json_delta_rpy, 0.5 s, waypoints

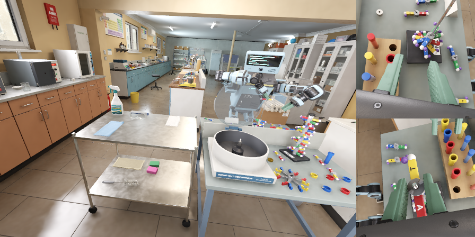R 500 -35 314, -3 68 -74, 100 4 0, 23. L 572 91 252, -13 -66 -74, -98 18 1, 36. Base. Camera 1831 -689 618, -91 -7 -40, -11 99 6

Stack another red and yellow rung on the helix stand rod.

{"right": {"position": {"x": 1.2, "y": -0.9, "z": -123.8}, "rotation": {"roll": -0.4, "pitch": 0.2, "yaw": -0.4}, "grip": 0.00}, "left": {"position": {"x": 0.2, "y": -0.2, "z": -0.1}}, "base": {"forward": 0.1, "left": 0.0, "turn_left": 0.0}}
